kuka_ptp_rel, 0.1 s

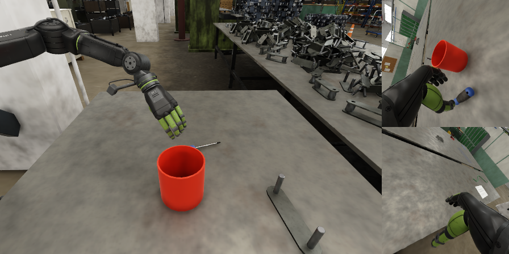R joints 118 15 -78 92 -98 100 -104, 462 12 390, 0 0 -100, 100 0 0, 96, tips 15 -12 123, 21 106 124, 4 106 125, -13 107 122, -28 104 102. L joints 64 106 -79 84 118 -38 -61, 360 669 125, 14 32 -94, -93 36 -1, 54, tips 15 -12 124, 21 -81 125, 4 -81 125, -12 -81 122, -28 -83 109. Torso joints 332. Camera 770 339 477, -58 60 -55, 72 69 0

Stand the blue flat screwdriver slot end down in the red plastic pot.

L: PTP_REL {A1 0.83, A2 -0.95, A3 -2.37, A4 -1.83, A5 2.84, A6 0.96, A7 -3.87}
L: GRIP(53.7)
